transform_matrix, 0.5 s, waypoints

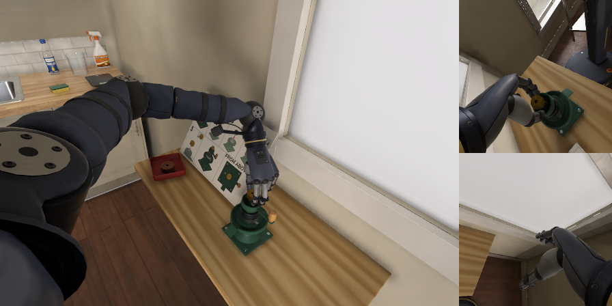R 546 18 549, 0 0 -100, 100 0 0, 96, tips 15 -12 123, 21 106 124, 4 106 125, -13 107 122, -28 104 102. L 443 432 175, -1 1 -100, 3 100 1, 36, tips 15 -21 124, 24 -73 125, 6 -72 125, -10 -40 61, -21 -39 56. Camera 195 12 661, 30 75 -59, 94 -34 5
right matrix: 0.000 1.000 -0.001 0.546 1.000 0.000 0.000 0.018 0.000 -0.001 -1.000 0.549; gripper: 0.096; thumb: 0.015 -0.012 0.123; index: 0.021 0.106 0.124; middle: 0.004 0.106 0.125; ring: -0.013 0.107 0.122; little: -0.028 0.104 0.102
left matrix: -0.999 0.035 -0.006 0.443 0.035 0.999 0.007 0.432 0.006 0.007 -1.000 0.175; gripper: 0.036; thumb: 0.015 -0.021 0.124; index: 0.024 -0.073 0.125; middle: 0.006 -0.072 0.125; ring: -0.010 -0.040 0.061; little: -0.021 -0.039 0.056

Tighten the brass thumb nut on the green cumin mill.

right matrix: -0.001 1.000 0.000 0.546 1.000 0.001 0.000 0.018 0.000 0.000 -1.000 0.549
left matrix: -0.623 -0.782 -0.004 0.442 -0.782 0.623 0.000 0.431 0.002 0.003 -1.000 0.176; index: 0.024 -0.072 0.125; ring: -0.010 -0.040 0.065; little: -0.021 -0.039 0.058
